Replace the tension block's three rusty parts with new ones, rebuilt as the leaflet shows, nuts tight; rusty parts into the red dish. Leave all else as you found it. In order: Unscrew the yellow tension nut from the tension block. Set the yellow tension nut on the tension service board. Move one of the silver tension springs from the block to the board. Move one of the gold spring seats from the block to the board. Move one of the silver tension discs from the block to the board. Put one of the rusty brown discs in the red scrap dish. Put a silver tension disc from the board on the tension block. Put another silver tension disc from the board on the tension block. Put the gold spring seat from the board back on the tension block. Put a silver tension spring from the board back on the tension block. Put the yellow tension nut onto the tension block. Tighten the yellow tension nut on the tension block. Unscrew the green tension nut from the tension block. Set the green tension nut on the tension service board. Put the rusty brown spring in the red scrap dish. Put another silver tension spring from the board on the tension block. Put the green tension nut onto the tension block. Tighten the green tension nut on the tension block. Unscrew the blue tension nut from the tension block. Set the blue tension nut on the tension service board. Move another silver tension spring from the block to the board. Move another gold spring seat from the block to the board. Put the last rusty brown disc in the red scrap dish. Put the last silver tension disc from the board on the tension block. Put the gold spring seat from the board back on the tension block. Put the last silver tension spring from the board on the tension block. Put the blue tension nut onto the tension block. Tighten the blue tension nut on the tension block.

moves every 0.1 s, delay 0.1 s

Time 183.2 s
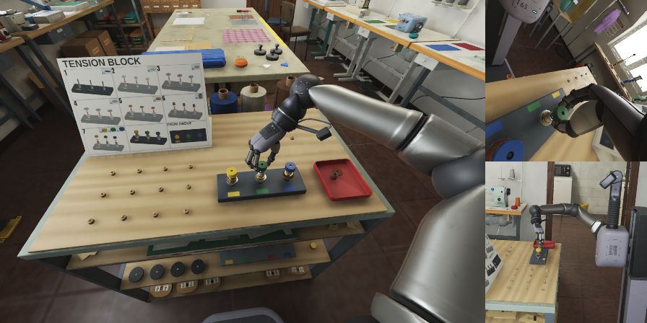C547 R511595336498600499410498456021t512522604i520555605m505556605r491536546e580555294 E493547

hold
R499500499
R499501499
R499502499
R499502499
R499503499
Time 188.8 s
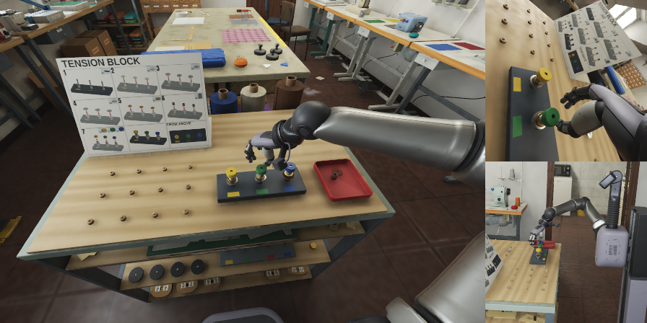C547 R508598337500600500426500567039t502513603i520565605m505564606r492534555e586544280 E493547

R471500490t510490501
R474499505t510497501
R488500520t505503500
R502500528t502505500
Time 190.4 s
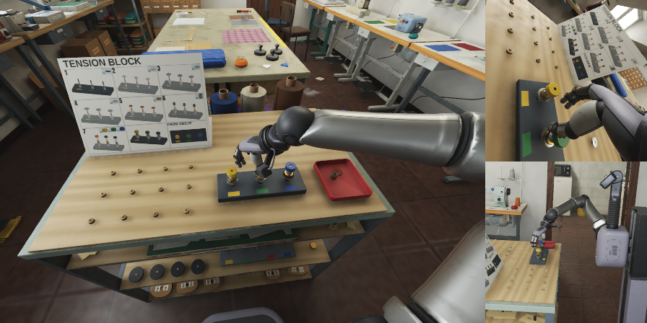C547 R502598338501600500426501567038t513514605i520565605m505564606r492534555e581540283 E493547

R516500527e504513507
R526500520t497499500e514516499
R529501506t495497500
R525501492t495494501
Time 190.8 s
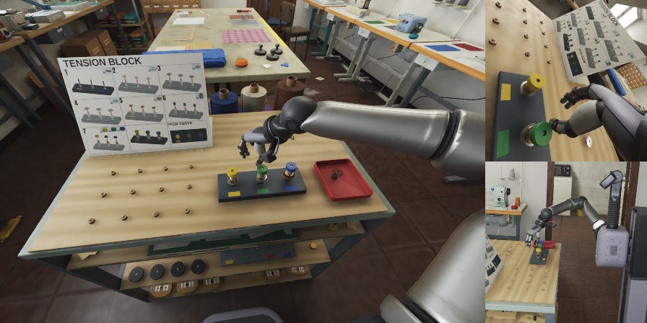C547 R509598345500600500426500568037t513516604i520565605m505564606r492534555e584544284 E493547

R510499479
R495499473t500499500
R482499474
R475500479
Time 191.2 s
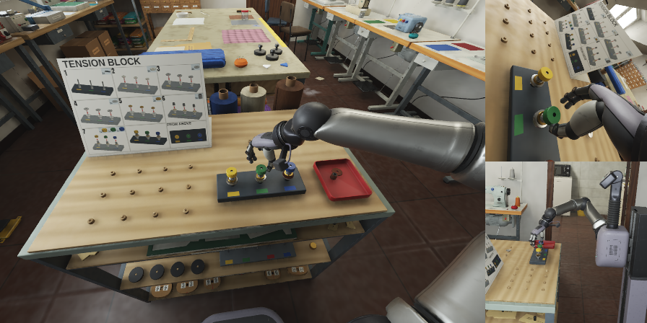C547 R509598338500600500426500568041t509512604i520565605m505564606r492534555e587544280 E493547

R472500491t504503500
R475499505t504505500
R488500520t502502500e486500515
R501500528t500501500e493507514
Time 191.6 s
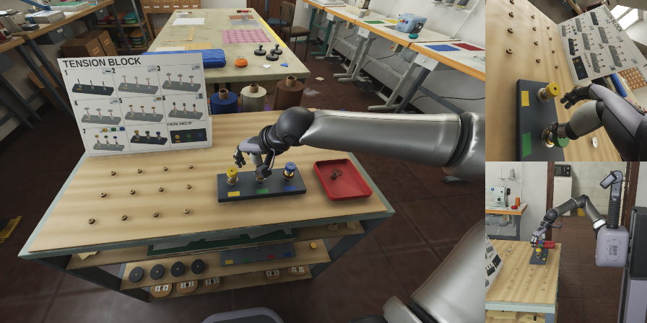C547 R502598338501600500426501567038t513514604i520565605m505564606r492534555e582541284 E493547

R516500527e504513507
R526500520t497499500
R529501506t495496500
R524501492t495494500
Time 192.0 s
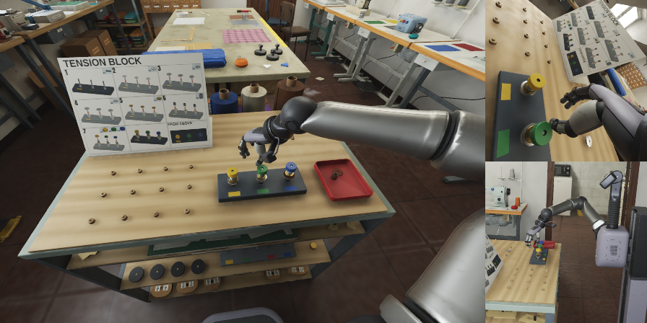C547 R508598345500600500426500568035t514517604i520565605m505564606r492534555e584545284 E493547

R510499479t498496500
R497499474t500499500
R493499479
hold
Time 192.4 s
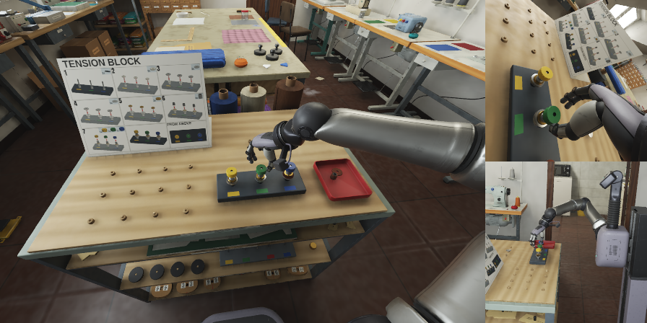C547 R510598338500600500426500567040t510512604i520565605m505564606r492534555e588545280 E493547

Rt503502500
hold
hold
R496499494500493500500t502502500
R494500489500485500500
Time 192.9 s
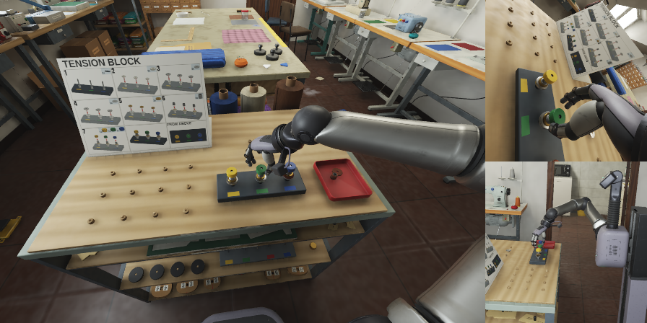C547 R510598337500600500425500566039t512513604i520565605m505564606r492534555e588545280 E493547

R500501492500480500500t502503500
R507501500500479500500t500501500
R508501503500485501500t499500500
Rt499499500
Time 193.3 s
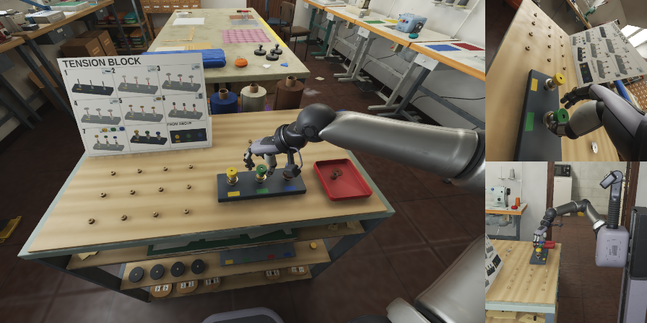C547 R511599336500600500412500548037t514515604i520565605m505564606r492534555e590550280 E493547

R500499500500497500500
R499499500t499504500i499496500m500495500
Ri499490500
Ri500493500m500494500
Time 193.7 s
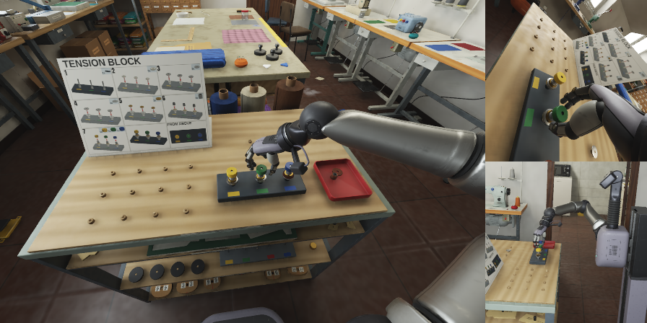C547 R511598336500600500411500545032t512517604i520561605m505561606r492534555e590550281 E493547

Rt500504500i500495500m500494500
Rt500504500i500497500
hold
Rt500504500m500500499
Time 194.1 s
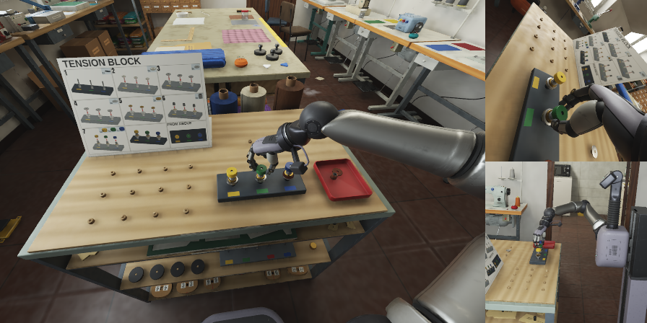C547 R511599336500600500411500545023t512521604i520556605m505557605r492534555e590550281 E493547

Rt501511497i499495498m500493497r500500499
Rt502522493i499489497m500488495r500500497
Rt503528489i498486495m499484494
R499499499500503500500t503526490m499486494
R499499499500519500500t502525491i498487496r500500498
R499499499500538500500t502521493i498489497m500488496r500500498
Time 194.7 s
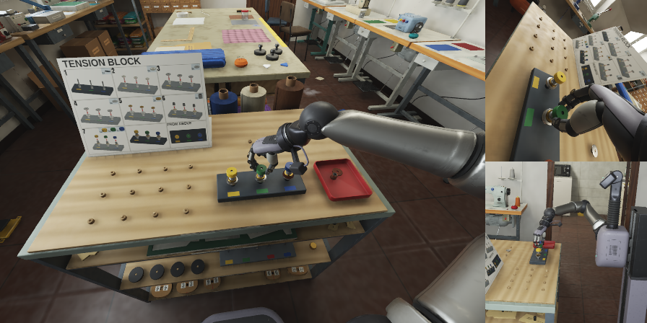C547 R511599336500600500417500556019t512523604i520554605m504555605r492534552e590549280 E493547

R499499499500552500500t502519494i499490497m501490496r500500498
R499499499500557500500t503516495i499492498m501491497r500500498
R500499500500561500500t503512497i499494498m501493497r500500498e463454495
R500499500501564500500t505509498i499496499m500493498r500500498
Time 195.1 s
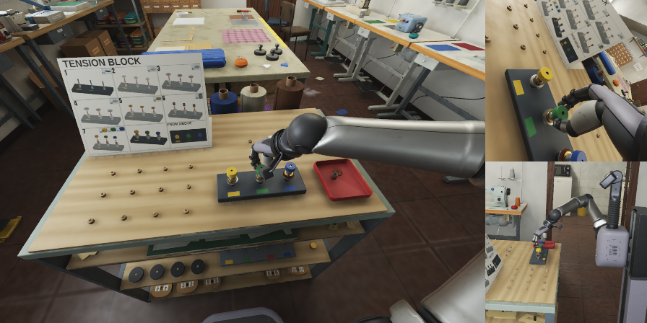C547 R511599336500600499461501592020t510523604i521554605m506556606r492534550e582535276 E493547

R500499500501557500500t505507499m499494498r500501498
R500499499502537500500t505507499
Rt506507499i498496499m499493498
Rr500501499
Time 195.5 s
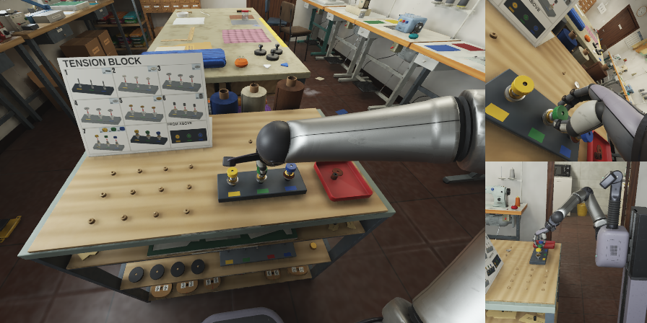C547 R511599336500600500509500600021t509522604i521554605m505556606r492535548e570526277 E493547

R501499499500502500500t507508498
hold
Rt505506499i499496499m500496499
Rt501502500i500498500m500499500
Rt499499500i500501500m500501500
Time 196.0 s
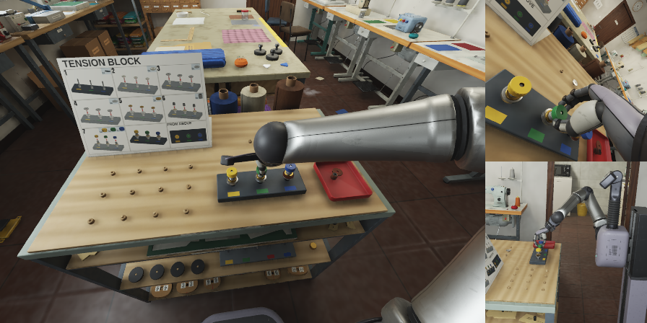C547 R511598336500600500511500599021t511522604i520556605m505555606r492535547e570525277 E493547

Rt499498500i500502500m500502500
Rt500497500i500503500m500503500
Rt500496500i500504500m500504500
Rt501493500i500507500m500507500r500499503
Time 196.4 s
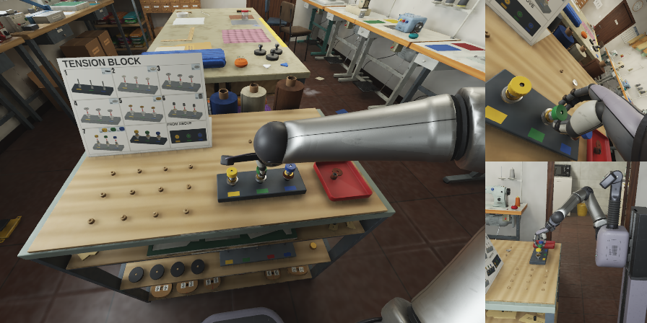C547 R511598336500600500511500599027t510519604i520558606m505558606r492535547e570525277 E493547

Rt502495500m500506499r500499504
Rr500499505
Rt502499500r500499505
Rr500499504
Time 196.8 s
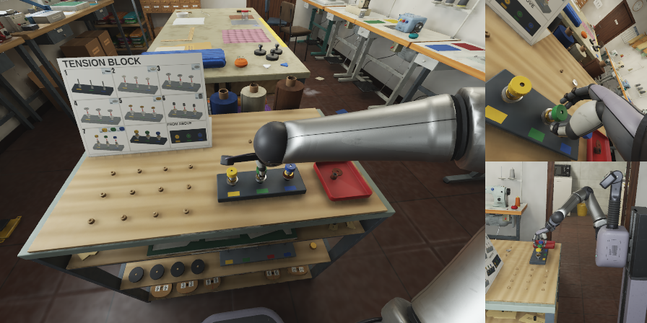C547 R511598336500600500511500599038t512514604i520565606m505565605r492534552e570525277 E493547

R499496500500499500500r500500503
R499490500500498500500
R501484500500497500500e508502495
R504480500500496500500e516507495
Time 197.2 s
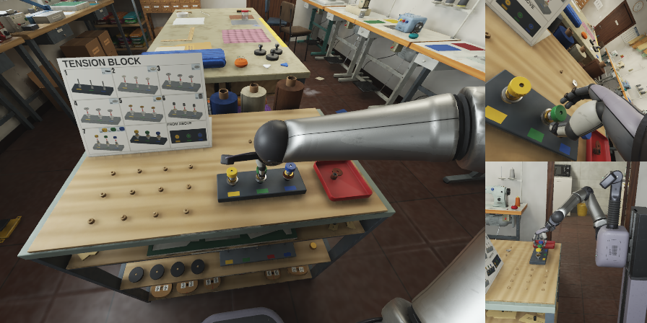C547 R511597336500600500510500600039t512514604i520565606m505565605r492534555e571525276 E493547

R515481501500496500500e529519496
R527485503500495500500e541531496
R536491504500495500500e546541495
R539497505500495499500e543542493
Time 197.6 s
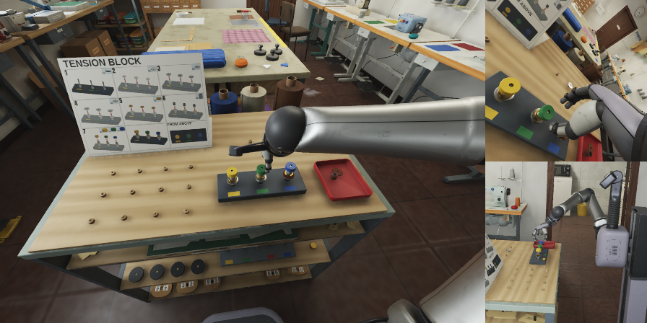C547 R519591337500600500504500600039t513514604i520565606m505565605r492534555e583534274 E493547

R535501504500495499500e534536491
R528504503500496499500e526531492
R518506502500497500500e518524495
R510506501500498500500e512519498
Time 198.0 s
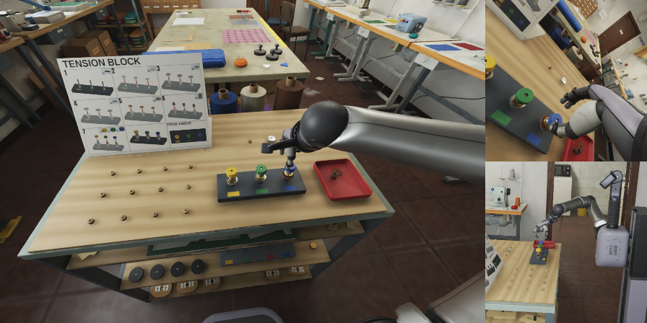C547 R530592338500600500499500600039t513514604i520565606m505565605r492534555e593546272 E493547

R504504500
hold
hold
hold
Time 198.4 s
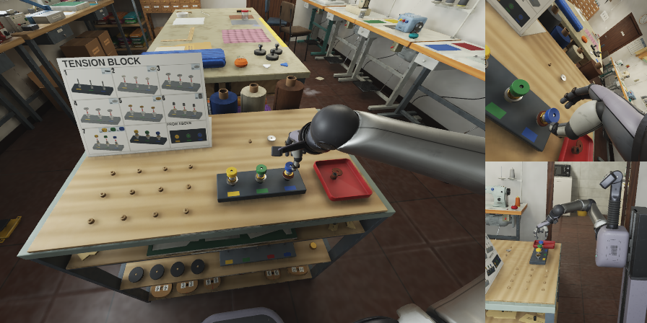C547 R531593338500600500498500600039t513514604i520565606m505565605r492534555e594548272 E493547

R499505500
R499511500
R499514500
R499514500
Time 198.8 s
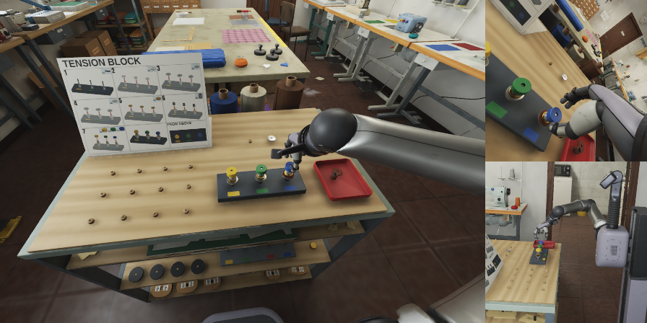C547 R531595339500600500498500600039t513514604i520565606m505565605r492534555e595549272 E493547

R499510500
R499506500
R499503499500499500500
hold
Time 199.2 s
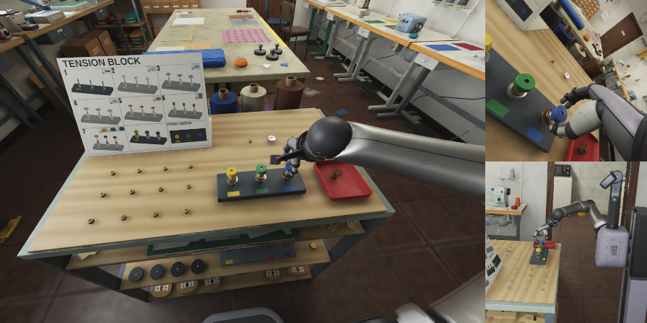C547 R531598339500600500497500600039t513514604i520565606m505565605r492534555e595550273 E493547

hold
Rt500504500i499495500m500496500
Rt500510500i499494500m500490500
Rt500505500i500494500
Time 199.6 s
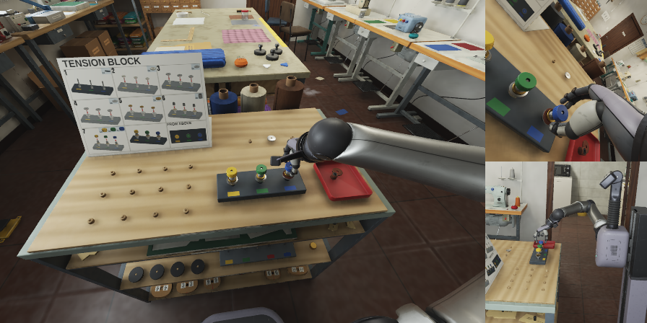C547 R531599338500600500497500600028t513519605i520560606m505559605r492534555e595550273 E493547

Rt500504500i500494500m500495500
Rt500504500i500495500m500501500
Rt501510497i499495498m500495498r500500499
Rt502518494i499491497m500491496r500500497
Rt502523492i499489496m499488495
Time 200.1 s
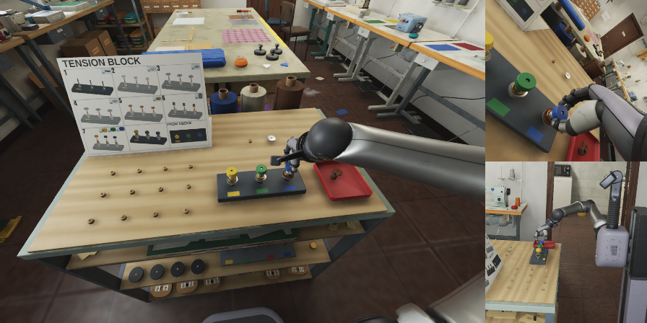C547 R531599338500600500497500600022t513522604i520557605m505557605r492534555e595550272 E493547

R499499500500497500500t502521493
R499499500500478499500t502521493i498489497m499489496r500500498
R499499500500457499500r500500498
R499499500500442500500t502519494m501490497r500500498
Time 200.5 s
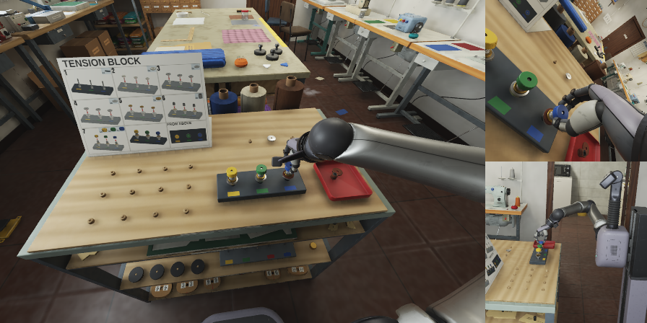C547 R531599338501600499475501597020t513523604i520556605m504556604r492534551e597553271 E493547

R500499500500439501500t501515496i499492498m501492498
R499499500501455501500t500506499i500497499m500497499
R499499500502475501500t500499500i500501500m499500500r500500501
R499499500t500498500i500502500m499502500
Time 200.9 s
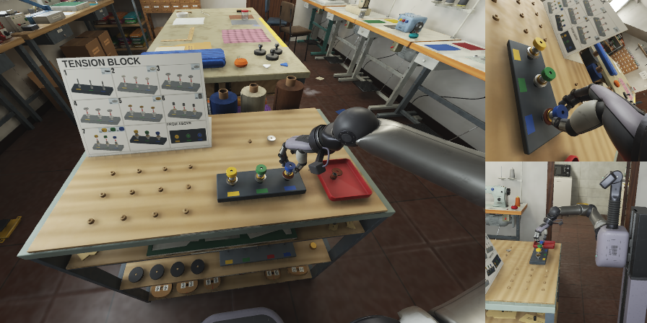C547 R531599338500600499429500571021t513522604i520556605m504556605r492534550e600559270 E493547

Rt499498500i500503500m500504500
Rt499497500i500504500m500505500
Rt499493500i500506500m501507500r500500502
Ri500505500m501505500r500500503
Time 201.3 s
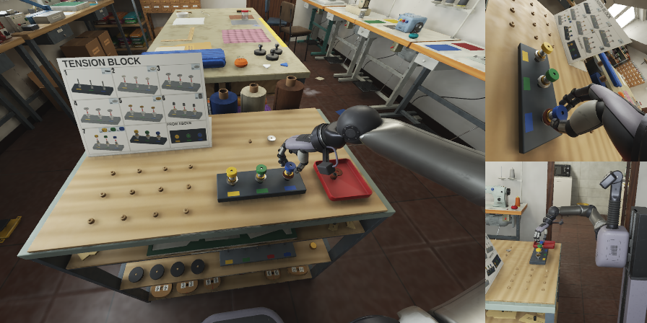C547 R531598339500600500426499568028t513519604i520560605m504560605r492534551e600559270 E493547

Rt500496500r500500503
Ri500502500r500500502
hold
Rr500500501
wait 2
R498499510500500499500
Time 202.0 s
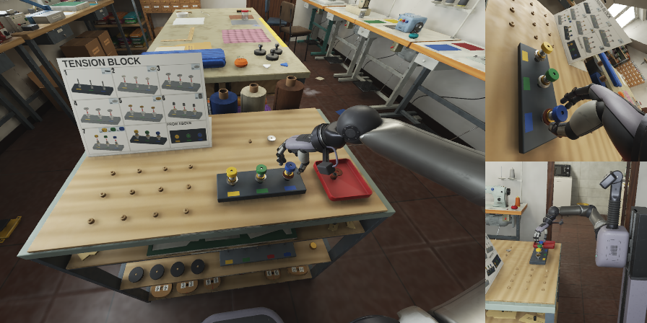C547 R531598339500600500426499568038t513514604i520565605m505564605r492534555e600559270 E493547

R497498520
R491498525e486487520
R485499522
R478499513500500500500
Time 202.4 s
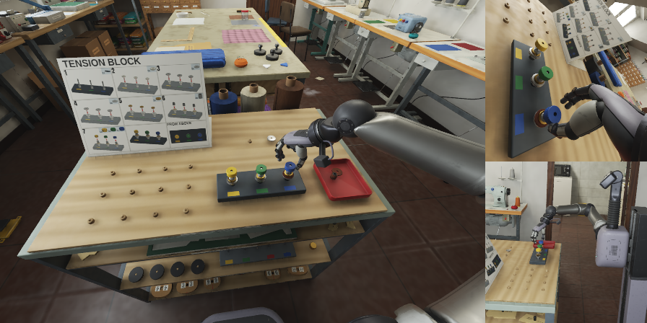C547 R530598345501600500426500568042t512510605i520565605m505564605r492534555e596555275 E493547

R474499502t501506500
R478499488t504507500
R486499478t507505500
R500499475t508501500
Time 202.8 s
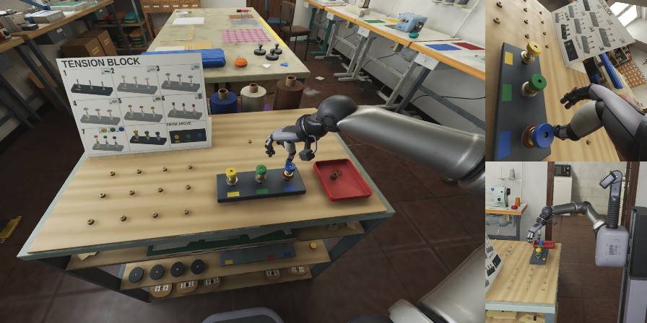C547 R523598345501600500426500567034t508517604i520565605m505564605r492534555e593552277 E493547

R512500478t506498500
R520500488t503496501
R522500498t500493501
R519500510t497492501
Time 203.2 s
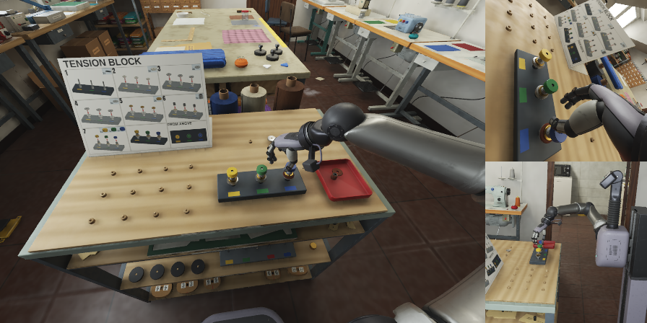C547 R526598339500600500426500568033t519519604i520565605m505564605r492534555e598556272 E493547

R512500518t494493501
R501500523t492497500
R489500521t492501500
R479500513t493505499
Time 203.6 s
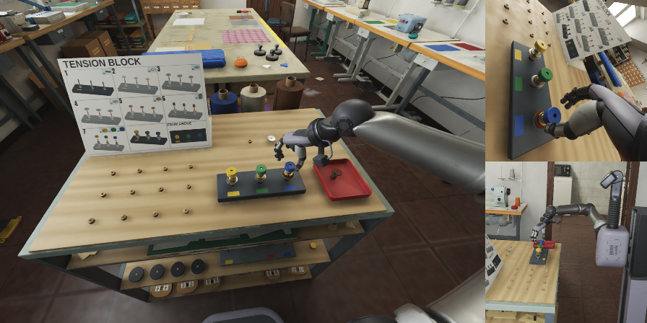C547 R529598345500600500426500568045t515507605i520565605m505564605r492534555e595555275 E493547

R474500502t497508500
R478499489t501509500
R486499479t506508500e504502494
R499499474t510505501
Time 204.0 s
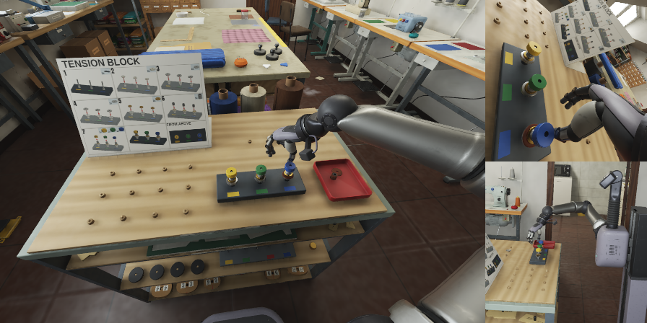C547 R523598345501600500426500567036t503516603i520565605m505564605r492534555e593551277 E493547

R511500477t510498501
R520501486t508493501
R523501498t504490501
R519501510t499489501
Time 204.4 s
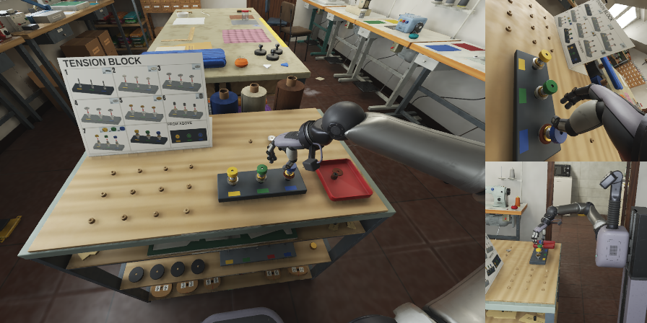C547 R526597339500600500426500568030t518522603i520565605m505564605r492534555e598556272 E493547

R512500519t495490501
R501500523t493494501
R490500522t492499500
R480500513t492504500
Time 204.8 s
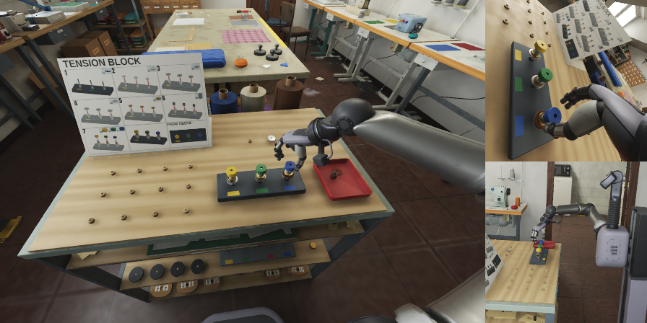C547 R529598346500600500426501568048t515504605i520565605m505564605r492534555e595554275 E493547

R474500502t495509500
R477499489t500511500
R485499479t505511500
R498499474t511508501
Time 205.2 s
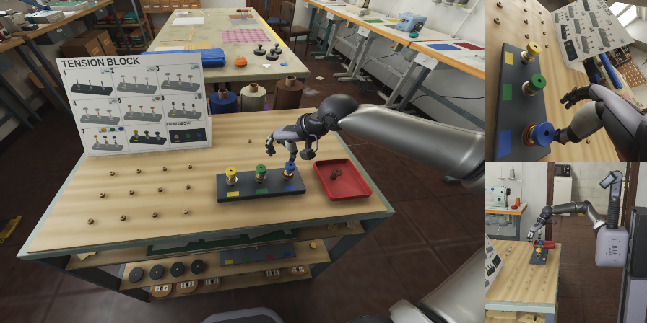C547 R523598345501600500426500567038t501514603i520565605m505564605r492534555e593551276 E493547

R510500476t513501502
R520500486t510495502
R524501498t506490502
R520501510t501488501
